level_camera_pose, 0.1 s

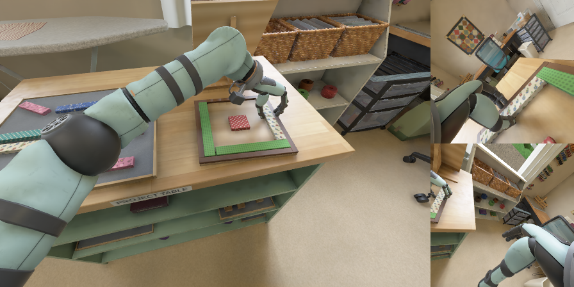R 333 107 80, -10 99 -1, 56 7 82, 81, tips 13 -10 103, 18 89 104, 3 90 105. L 149 285 343, 18 98 4, -97 19 -13, 25, tips 13 -20 105, 17 -57 105, 4 -57 106. Base. Camera 1091, 0 77 64, 100 0 0
R583527270490599499556507582081t500500500i500500500m500500500 L537571336518598504403519487025t500500500i500500500m500500500 B500500500

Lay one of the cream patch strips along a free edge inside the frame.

L538571336518598504403519487029t500502500i500498500m500497500
